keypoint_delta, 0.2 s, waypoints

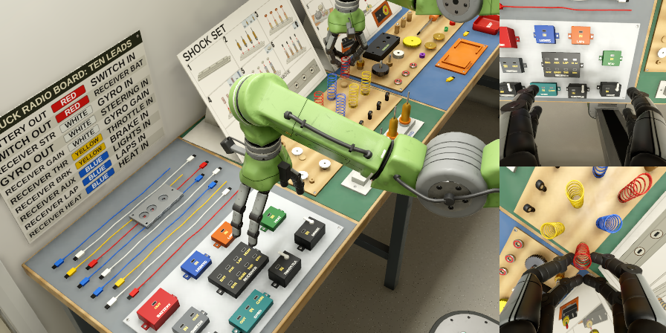R 185 829 1273, -1 100 1, -100 0 -4, 20, tips 19 -18 146, 18 18 146, -18 7 143, -18 -7 143. L -28 758 681, 0 100 0, 61 0 79, 126, tips 18 74 147, 18 -74 147, -18 -74 147, -18 74 147. Base. Camera 910, -6 69 72, 100 8 0

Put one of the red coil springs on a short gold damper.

R498469470488500499518500498t500509497i500486495m500498499r500502499
